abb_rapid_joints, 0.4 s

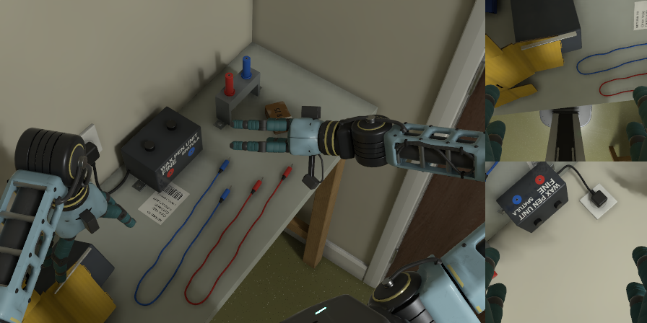R joints 35 124 -48 131 30 8 28, 480 -356 230, 86 35 -37, -4 76 65, 112, tips 19 -66 131, 19 66 131, -19 66 131, -19 -66 131. L joints 120 6 -100 63 -60 98 -33, 498 0 269, 0 0 -100, 0 -100 0, 112, tips 19 66 131, 19 -66 131, -19 -66 131, -19 66 131. Torso joints 653. Base. Camera 26 138 1093, 41 -41 -82, -71 -70 0
T_ROB_R: MoveAbsJ [34.9,124.3,-48.2,130.9,30.1,7.9,27.9], vmax, fine, tool0;
T_ROB_R: g_MoveTo 111.7;
T_ROB_R: Set_thumb [18.6,-65.9,131.1];
T_ROB_R: Set_index [18.6,65.8,131.2];
T_ROB_R: Set_middle [-18.6,65.8,131.2];
T_ROB_R: Set_ring [-18.6,-65.8,131.2];
T_ROB_L: MoveAbsJ [120.3,6.0,-100.4,63.2,-60.0,97.6,-33.5], vmax, fine, tool0;
T_ROB_L: g_MoveTo 111.7;
T_ROB_L: Set_thumb [18.6,66.1,131.0];
T_ROB_L: Set_index [18.6,-66.1,131.0];
T_ROB_L: Set_middle [-18.6,-66.1,131.0];
T_ROB_L: Set_ring [-18.6,66.1,131.0];
Set_torso [653.3];
Set_base [0.0,0.0,0.0];

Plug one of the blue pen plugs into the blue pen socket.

T_ROB_R: MoveAbsJ [38.4,112.9,-46.6,129.5,39.1,-14.6,37.0], vmax, fine, tool0;
T_ROB_R: Set_thumb [18.6,-65.8,131.2];
T_ROB_R: Set_index [18.6,65.7,131.2];
T_ROB_R: Set_middle [-18.6,65.7,131.2];
T_ROB_R: Set_ring [-18.6,-65.7,131.2];
T_ROB_L: MoveAbsJ [120.3,5.9,-100.4,63.2,-60.0,97.6,-33.5], vmax, fine, tool0;
Set_base [-0.2,-0.3,0.0];
